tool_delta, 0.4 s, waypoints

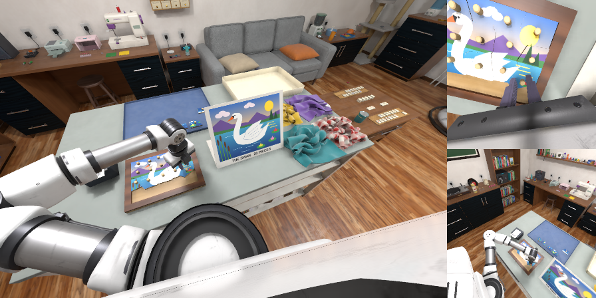R -172 556 334, -7 99 7, 66 0 75, 19. Base. Camera 612, 0 80 60, 100 0 0

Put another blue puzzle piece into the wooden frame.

R607510497497496547503 B500500500
